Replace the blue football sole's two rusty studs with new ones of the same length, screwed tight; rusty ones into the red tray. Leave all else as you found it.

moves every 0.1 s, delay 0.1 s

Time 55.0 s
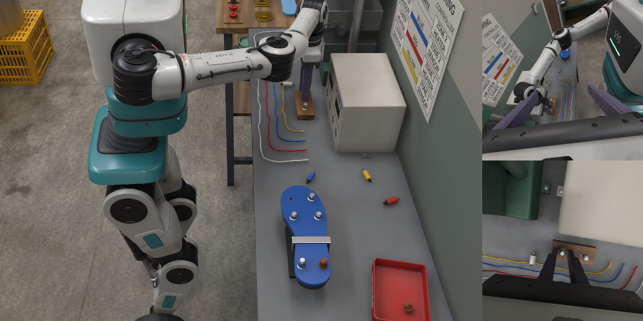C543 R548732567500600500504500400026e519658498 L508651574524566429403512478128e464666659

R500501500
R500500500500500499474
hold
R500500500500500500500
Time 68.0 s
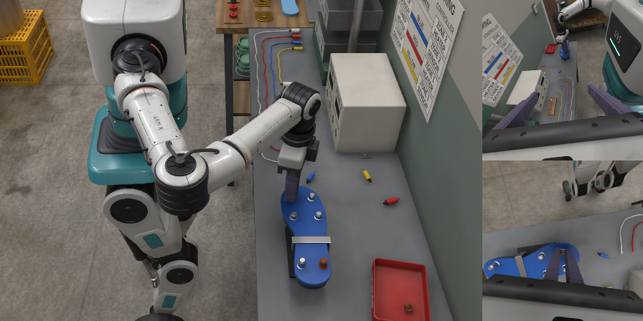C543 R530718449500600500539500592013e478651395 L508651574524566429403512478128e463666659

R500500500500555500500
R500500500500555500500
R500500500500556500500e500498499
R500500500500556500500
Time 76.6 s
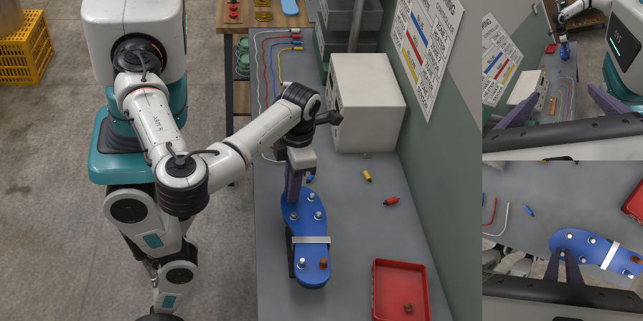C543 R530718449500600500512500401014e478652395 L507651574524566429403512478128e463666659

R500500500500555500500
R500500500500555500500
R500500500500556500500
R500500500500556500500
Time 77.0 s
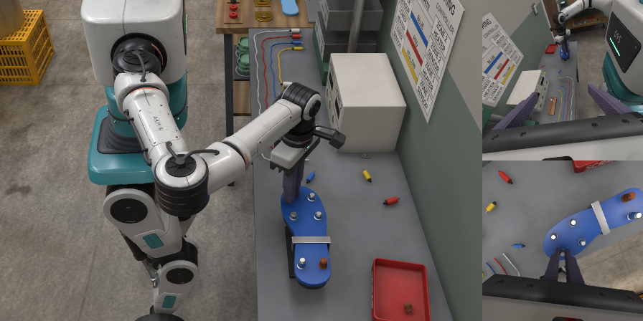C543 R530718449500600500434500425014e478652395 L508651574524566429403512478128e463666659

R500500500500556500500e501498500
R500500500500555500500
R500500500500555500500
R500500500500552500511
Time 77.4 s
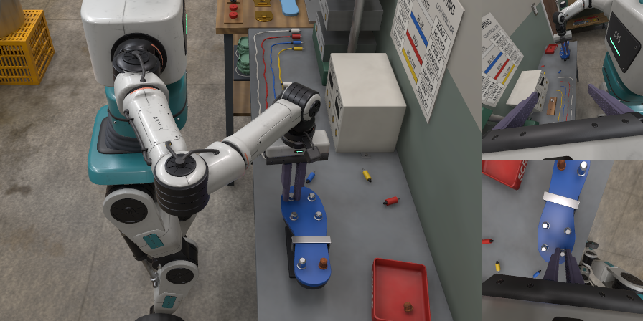C543 R530718449500600500400500498014e477651395 L507651574524566429403512478128e463666659

R500500500500533500500
hold
hold
hold
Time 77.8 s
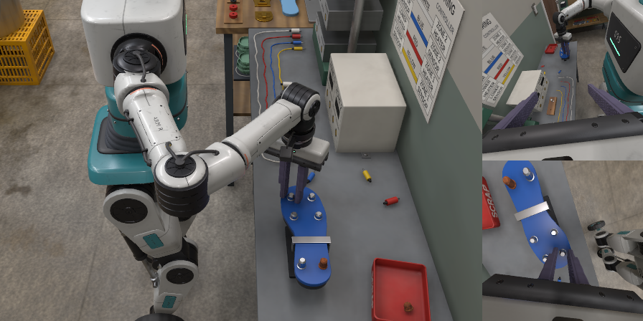C543 R530718449500600500412500547025e477652395 L508651574524566429403512478128e463666659

hold
R500500500500477500500
R500500500499454500500
R500500500499445500500e502497500
R500500500500444500500
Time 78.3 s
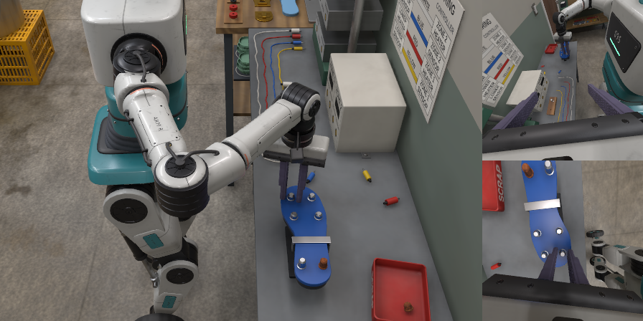C543 R530718449500600500401500515025e478652395 L507651574524566429403512478128e463666659

R500500500500444500500
R500500500500445500500
R500500500500445500500
R500500500500445500500
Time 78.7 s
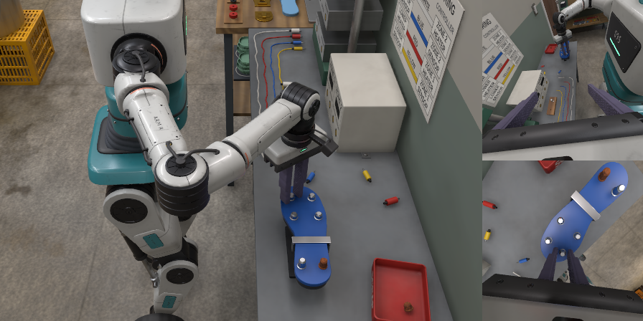C543 R530718449500600500423500436025e478651395 L507651574524566429403512478128e463666659

R500500500500444500500
R500500500500444500500
R500500500500445500500e501497500
R500500500500445500500
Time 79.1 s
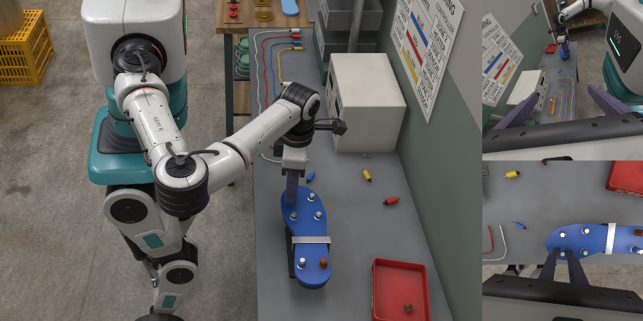C543 R530718449500600500496500400025e477652395 L507651574524566429403512478128e463666659

R500500500500444500500
R500500500500444501500
R500500500500445500500
R500500500500445500500
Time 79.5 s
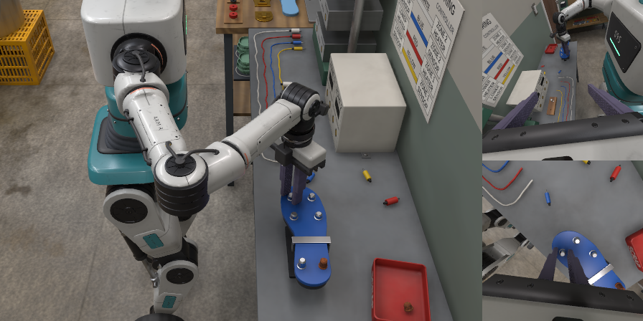C543 R529718449500600500572500430025e478651395 L507651574524566429403512478128e463666659

R500500500500444500500
R500500500500444500500
R500500500500445500500e501497500
R500500500499445500500
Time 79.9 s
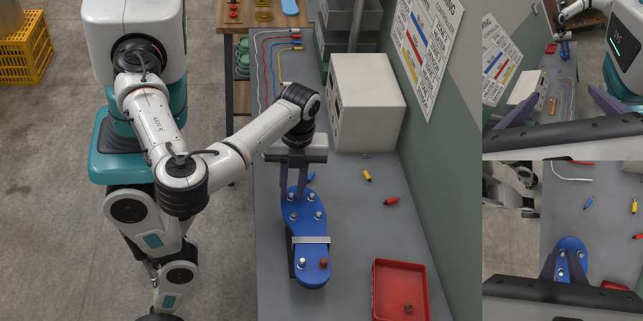C543 R530718449500600500600500507025e477652395 L508651574524566429403512478128e463666659

R500500500499445500500
R499500500500444501500
R500500500500444501500
R500500500500445500500
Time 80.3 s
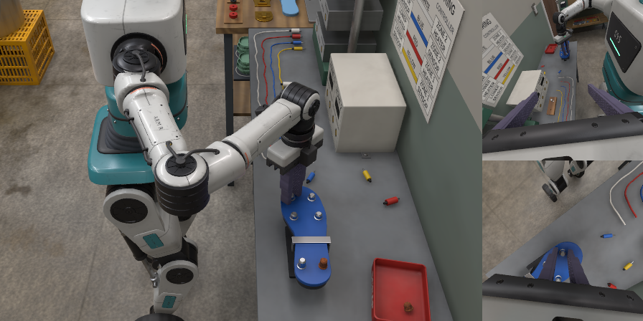C543 R529718449500600500562500579025e478651395 L508651574524566429403512478128e463666659

R500500500500445500500
R500500500500445500500e501498500
R500500500500444500500
R500500500500448500500
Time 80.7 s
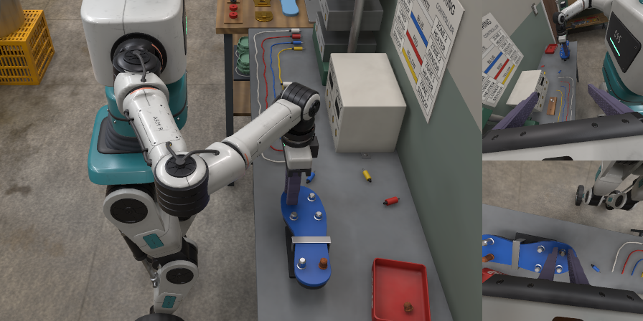C543 R529718449500600500484500599025e478651395 L507651574524566429403512478128e463666659

R500500500500468500500
R501500500500489500500
hold
R500500500499500500475
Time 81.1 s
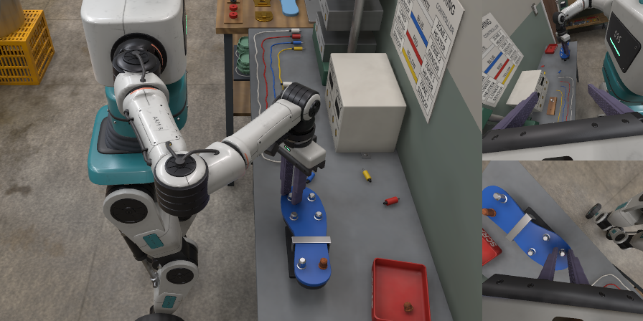C543 R530718449500600500438500579025e478651395 L507651574524566429403512478128e463666659

hold
hold
hold
hold
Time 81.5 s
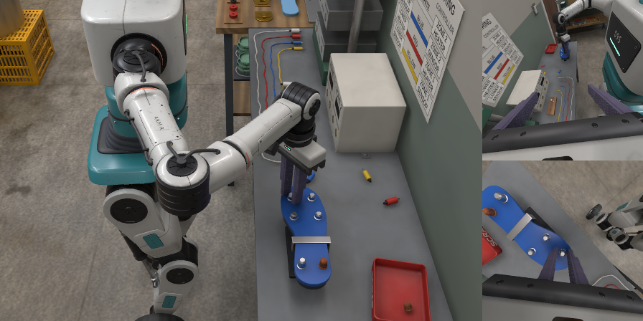C543 R530718449500600499438501579025e478651395 L508651574524566429403512478128e463666659

hold
hold
hold
R500500500501523500500
R500500500501547500500
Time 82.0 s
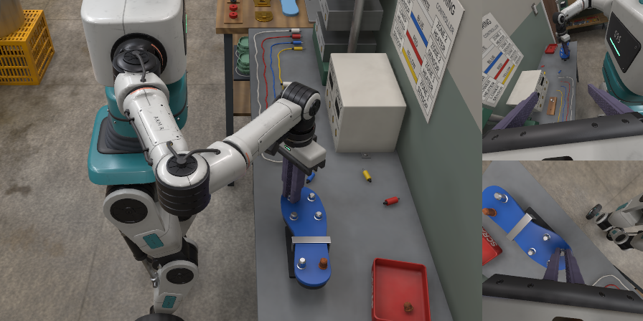C543 R530718449500600499441501581014e478651395 L508651574524566429403512478128e463666659

R500500500500555500500
R500500500500555500500e500498499
R500500500500555500500
R500500500500555500500
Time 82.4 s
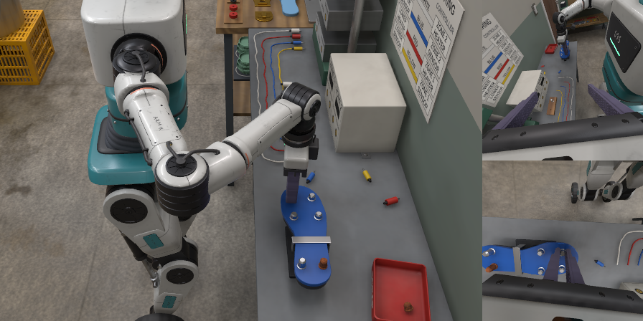C543 R530718449500600500519500598014e478651395 L508651574524566429403512478128e463666659

R500500500500556500500
R500500500500556499500
R500500500500555499500
R500500500500555500500e500498499
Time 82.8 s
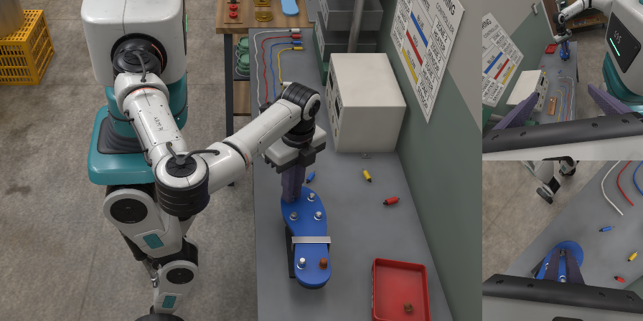C543 R530718449500600500586500551014e478652395 L508651574524566429403512478128e463666659

R500500500500556500500
R500500500500556500500
R500500500500555500500
R500500500500555499500
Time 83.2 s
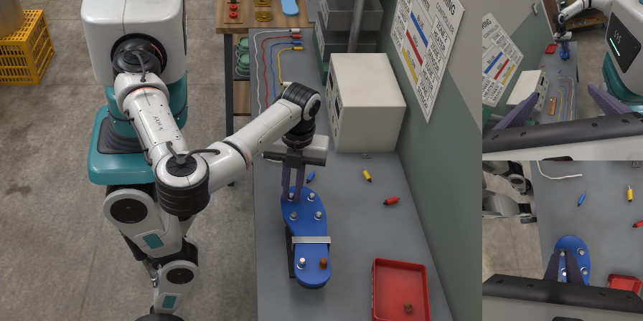C543 R529718449500600500596500471014e478651395 L507651574524566429403512478128e463666659

R500500500500556499500
R500500500500556500500e500498499
R500500500500555500500
R500500500500555499500
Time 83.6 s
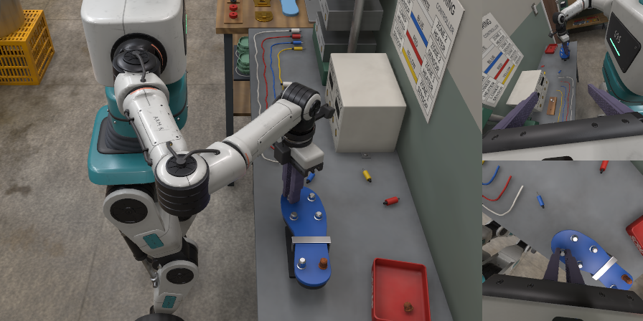C543 R529718449500600500542500409014e478651395 L507651574524566429403512478128e463666659

R500500500500556499500
R500500500500556500500
R500500500500555500500
R500500500500555500500e501498500
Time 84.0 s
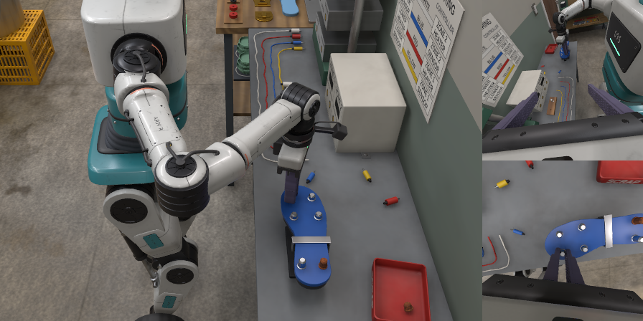C543 R529719449500600500461500408014e478652395 L508651574524566429403512478128e463666659

R500500500500556500500
R500500500500556500500
R500500500500555500500
R500500500500555500500
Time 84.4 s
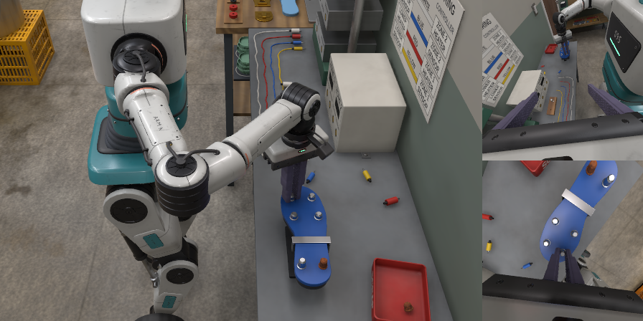C543 R529719449500600500405500467014e478652395 L508651574524566429403512478128e463666659

R500500500500556500500
R500500500500552499511e499498499
R500500500500532499500
R500500500500511500500
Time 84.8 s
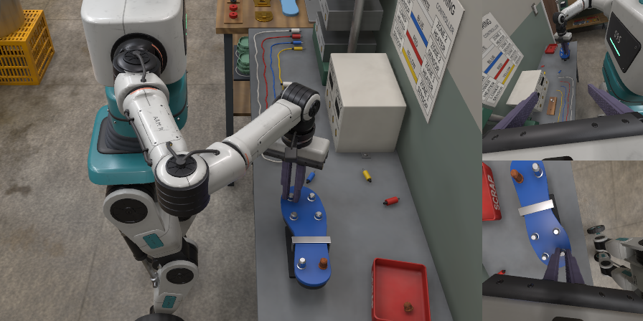C543 R530719449500600500409501542018e478652395 L508651574524566429403512478128e463666659

hold
R500500500500500500500
hold
hold
R500500500500476500500
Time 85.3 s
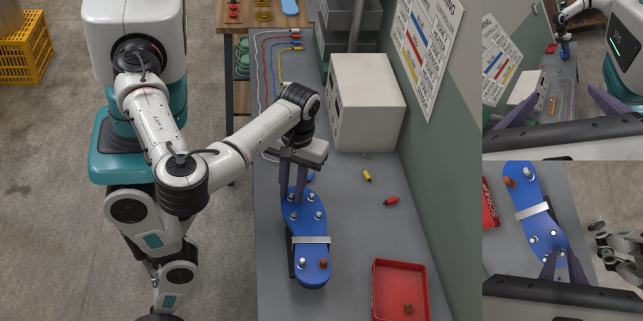C543 R529719449500600500411500546025e478651395 L507651574524566429403512478128e463666659

R500500500500453500500
R500500500500445500500
R500500500500445500500
R500500500500445500500
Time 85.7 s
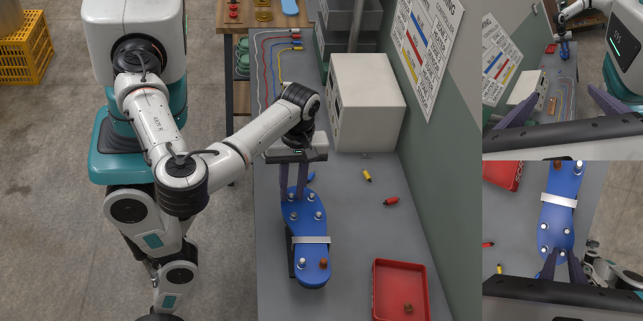C543 R529719449500600500402500482025e477652395 L507651574524566429403512478128e463666659

R500500500500445500500e501497500
R500500500499444500500
R500500500500444500500
R500500500500445500500
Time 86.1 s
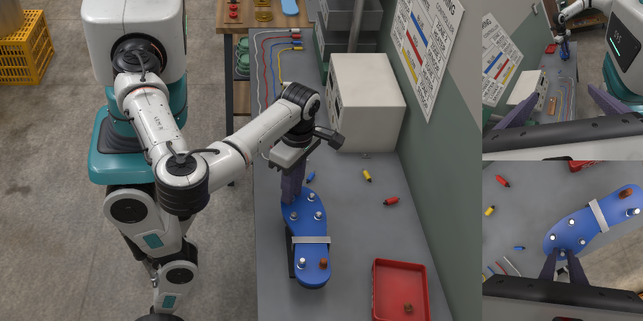C543 R529719449500600499447500415025e478651395 L507651574524566429403512478128e463666659

R500500500500445500500
R500500500500444500500
R500500500500444500500
R500500500500445500500e500497499
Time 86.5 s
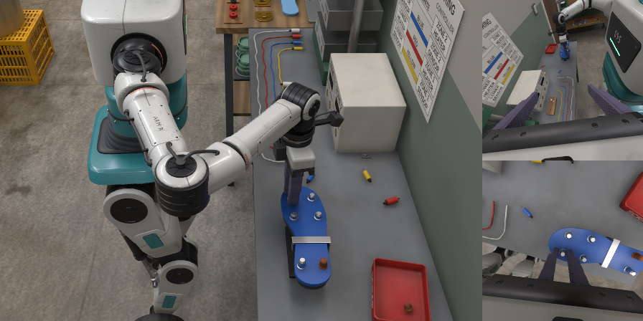C543 R530719449500600500528500404025e478652395 L508651574524566429403512478128e463666659

R500500500500445500500
R500500500500445500500
R500500500500444500500
R500500500500444500500
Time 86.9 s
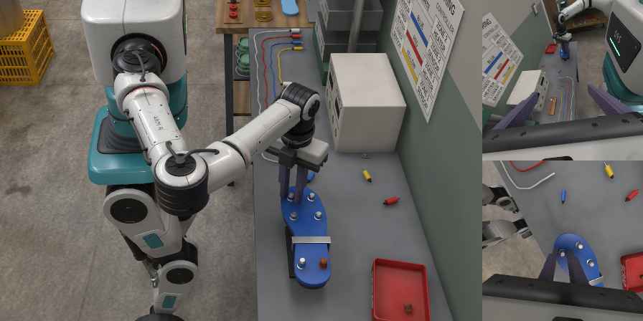C543 R530719449500600500590500456025e477651395 L507651574524566429403512478128e463666659

R500500500499445500500
R500500500499445500500
R500500500500444501500
R500500500500444501500e501497499
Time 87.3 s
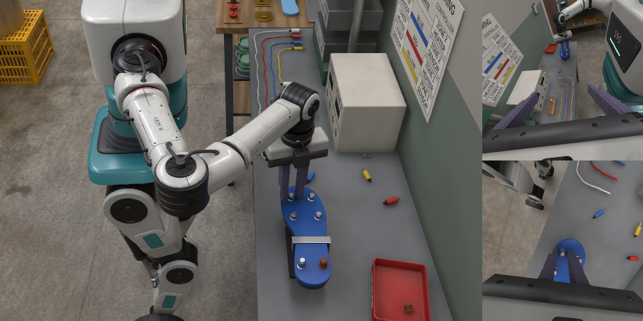C543 R530719449501600500593500537025e478652395 L508651574524566429403512478128e463666659

R500500500500445500500
R500500500500445500500
R500500500500445500500
R500500500500444500500
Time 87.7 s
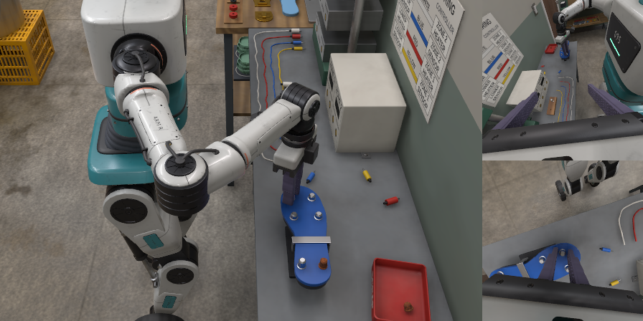C543 R529719449500600500534500594025e477651395 L507650574524566429403512478128e463666659

R500500499499444500500
R500500499499445500500
R500500501500449500500
R500500501500468500500e501497500
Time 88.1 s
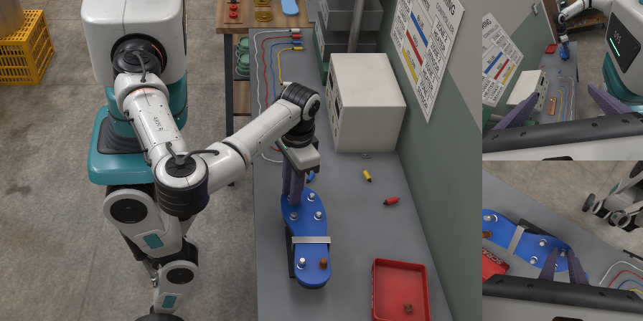C543 R530719449500600500454500589025e477652395 L508651574524566429403512478128e463666659

R500500500500488500500
hold
R500500499500500500475
R500500500
hold
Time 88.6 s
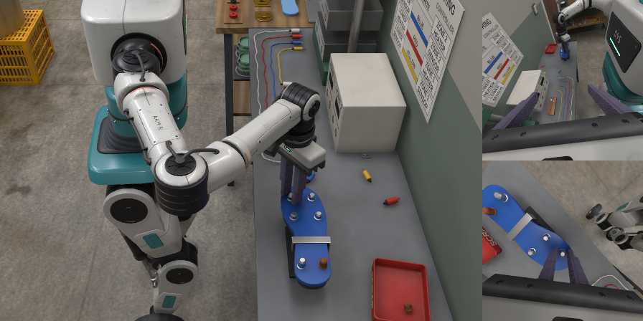C543 R530718449500600500437500578025e477651395 L508651574524566429403511478128e463666659

hold
hold
hold
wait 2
R500500500500524500500
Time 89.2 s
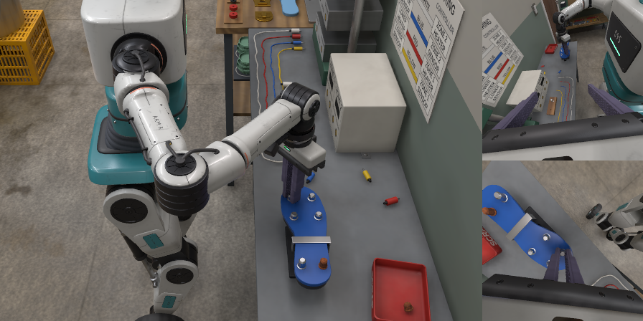C543 R530718449500600500438500578013e477651395 L508651574524566429403512478128e463666659

R500500500500547500500
R500500500500555500500
R500500500500555500500
R500500500500555500500
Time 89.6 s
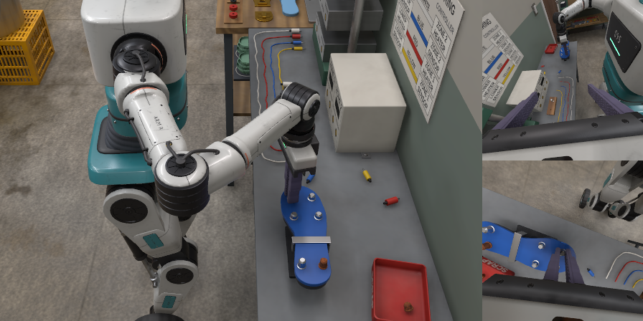C543 R530719449500600500488500599013e478651395 L508651574524566429403512478128e463666659

R500500500500555500500
R500500500500556500500e500498499
R500500500500556500500
R500500500500556500500
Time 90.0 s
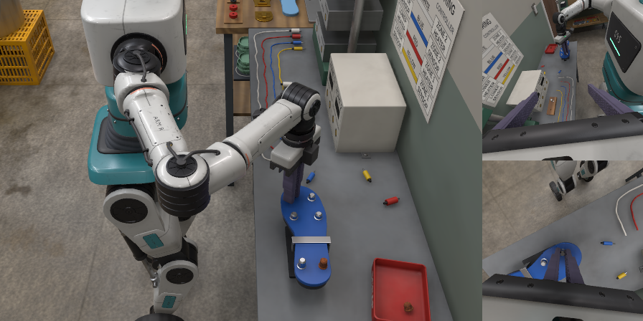C543 R530719449500600499565500576013e478651395 L508651574524566429403512478128e463666659

R500500500500555499500
R500500500500555499500
R500500500500556500500
R500500500501556500500e499498499
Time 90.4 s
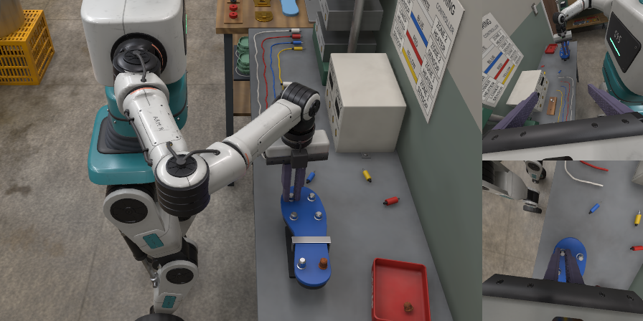C543 R530719449500600499600500502013e478652395 L508651574524566429403512478128e463666659

R500500500500555499500
R500500500500555499500
R500500500500556500500
R500500500500556500500
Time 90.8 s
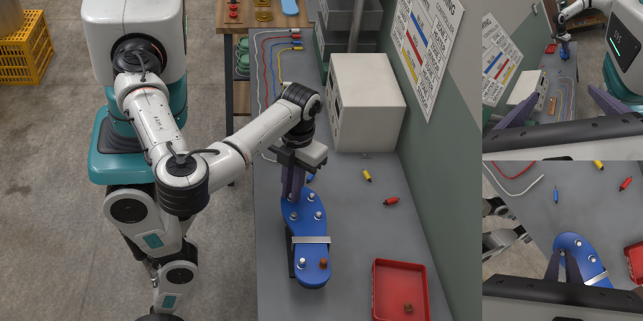C543 R529719449500600500569500427013e478651395 L508651574524566429403512478128e463666659

R500500500500555500500
R500500500500555499500e500496499
R500500500500556500500
R500500500500556500500
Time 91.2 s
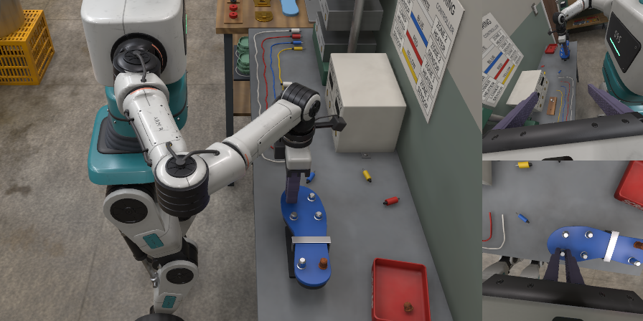C543 R529719449500600500492500400014e477651395 L508651574524566429403512478128e463666659

R500500500500556500500
R500500500500557500500
R500500500500556500500
R500500500500556500500
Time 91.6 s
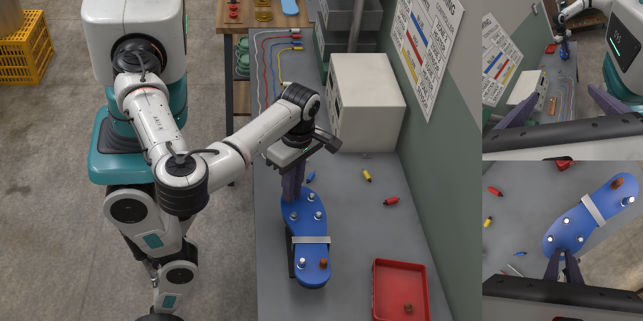C543 R529719449500600500421500439014e477651395 L507651574524566429403512478128e463666659

R500500500500557500500
R500500500500556500500
R500500500500553500510e501496499
R500500500500533500500
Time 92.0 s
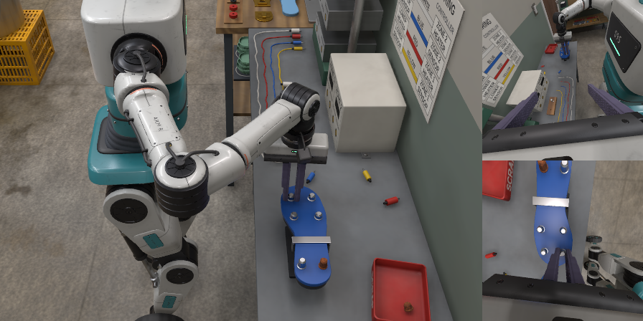C543 R530719449500600500402500518014e477652395 L507651574524566429403512478128e463666659

R500500500500512500500
hold
hold
hold
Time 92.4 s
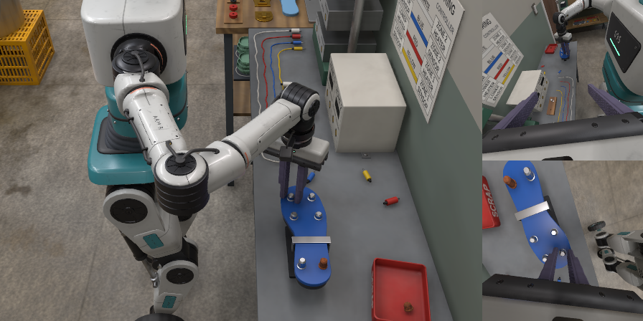C543 R530719449500600500411501546024e478651395 L508651574524566429403512478128e463666659

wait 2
R500497499
R501493498500501500503
R503485490500505500500
R506479480500508500505
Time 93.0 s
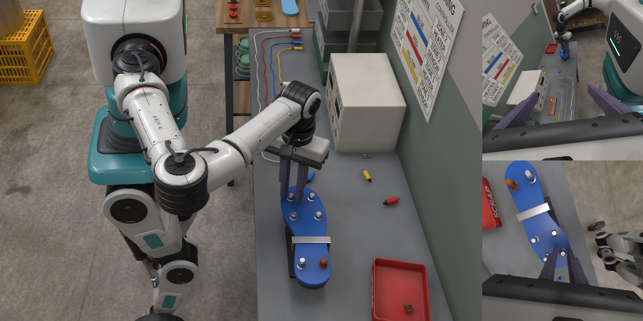C543 R530716448500600500412500547024e477651395 L508651574524566429403512478128e463666659

R509478467500511500500
R512481457500514500503
R514485451500516500500
R515488449500516500500
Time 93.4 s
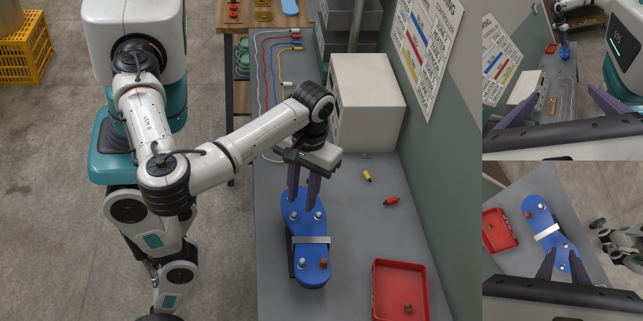C543 R534707433500600500422500563032e472649393 L507651574524566428403512478128e463666659

R515491449499516500500
R515495450499516500500
R512501457499514500500
R509507466499511500500
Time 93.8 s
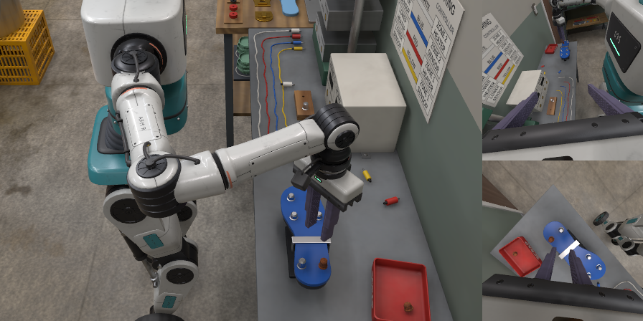C543 R540704411500600501439499580032e469649392 L508651574524566428403512478128e463666659

R506509479499506499500
R503508491499502499500
R501504498499501500500
hold
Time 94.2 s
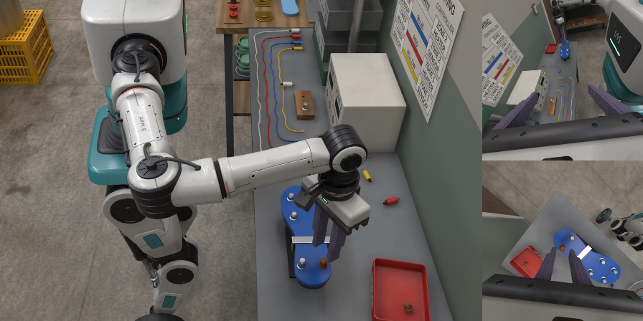C543 R542707403500600500446500584032e468649392 L507651574524566429403512478128e463666659

hold
hold
hold
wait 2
R500506500
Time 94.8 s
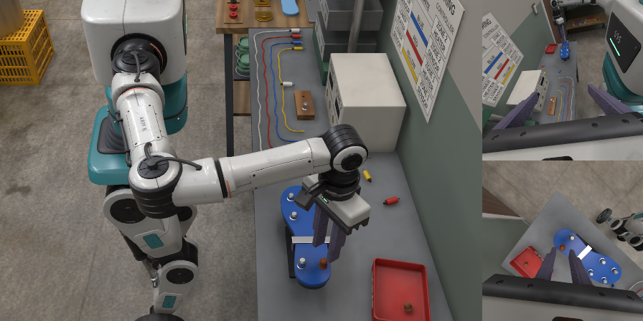C543 R542707403500600500446500584032e469649392 L508651574524566429403512478128e463666659

R500513499500500500494
R500519499
R501522500500500500492
R500518500
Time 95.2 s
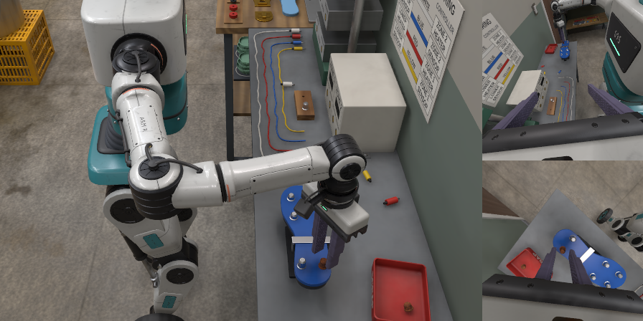C543 R543714403500600500446500584032e469650392 L507651574524566429403512478128e463666659

R500511500
R500505500
hold
hold
